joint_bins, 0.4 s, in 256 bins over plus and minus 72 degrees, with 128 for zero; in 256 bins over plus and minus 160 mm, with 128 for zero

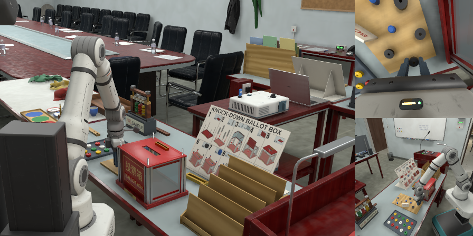R joints 9 28 118 0 34 59, 512 -71 42, 0 0 -100, -93 -37 0, 26. Torso joints 447. Base. Camera -964 -350 755, 95 1 -32, 2 -100 2

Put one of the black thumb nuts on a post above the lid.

129 111 124 128 149 108 1 128 128 128 128
